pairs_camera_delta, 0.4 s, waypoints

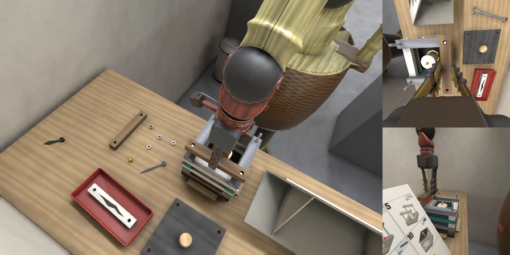R 65 74 555, -8 54 84, -52 69 -50, 27. Base. Camera 695, 8 -55 -83

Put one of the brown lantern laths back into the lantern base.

position x=-3 y=+17 z=+24 rotation rx=+0.0 ry=-0.1 rz=+0.0 grip=-27 | base forward=+0 left=+0 turn_left=+0.0
